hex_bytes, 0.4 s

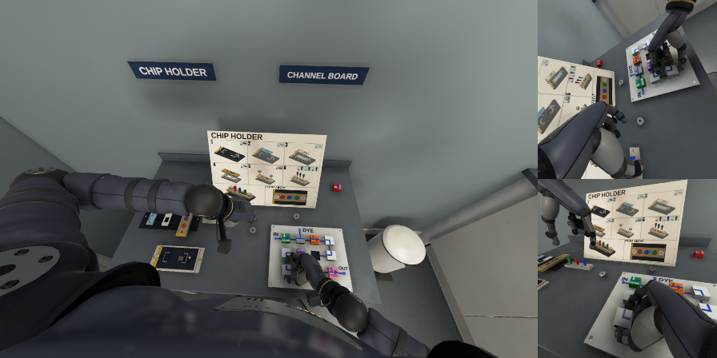R 62 669 113, -64 77 5, 6 -1 100, 22, tips 15 21 124, 16 72 125, 6 44 65, -10 42 57, -22 41 50. L -99 567 224, -30 96 1, -88 -27 -40, 47, tips 15 -4 124, 15 -89 125, 6 -44 74, -10 -41 66, -22 -39 60. Base. Head 12 54. Camera 698, 0 81 58, 100 0 0

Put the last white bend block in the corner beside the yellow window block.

857800797800800800C2C8008008007F280080080080083E8017FA82E8087EC87680080080080080080081E800800800800800800800800800800800800800800800800800800800800
